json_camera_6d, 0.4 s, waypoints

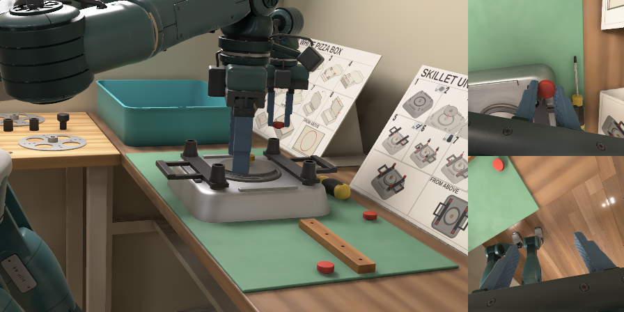R 6 -2 938, -6 97 25, 6 26 -96, 80. L 96 -76 1537, -5 97 25, 100 5 -1, 24. Base. Camera 1241, 6 -97 -25
{"right": {"position": [0.006, -0.002, 0.938], "rotation": [0.996, 0.046, 0.073, 0.059, 0.256, -0.965], "gripper": 0.080}, "left": {"position": [0.096, -0.076, 1.537], "rotation": [0.020, -0.253, 0.967, 0.999, 0.054, -0.007], "gripper": 0.024}, "base": [0.000, 0.000, 0.000]}

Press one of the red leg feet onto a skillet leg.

{"right": {"position": [0.006, -0.002, 0.938], "rotation": [0.996, 0.045, 0.073, 0.059, 0.256, -0.965], "gripper": 0.080}, "left": {"position": [0.088, -0.087, 1.488], "rotation": [0.128, -0.251, 0.960, 0.990, 0.085, -0.109], "gripper": 0.000}, "base": [0.000, 0.000, 0.000]}
